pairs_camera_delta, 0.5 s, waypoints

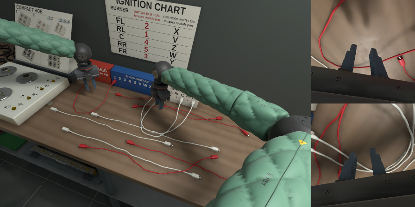R 17 8 842, -6 71 70, 44 64 -62, 28. L -365 -92 911, -7 71 70, 88 -29 38, 28. Base. Camera 663, 7 -72 -69

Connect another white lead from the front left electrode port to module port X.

R: position x=+150 y=+99 z=-67 rotation rx=-2.2 ry=+17.4 rz=+17.0 | L: position x=+25 y=+69 z=-48 rotation rx=+1.0 ry=-18.6 rz=-17.6 | base forward=+0 left=+0 turn_left=+0.0
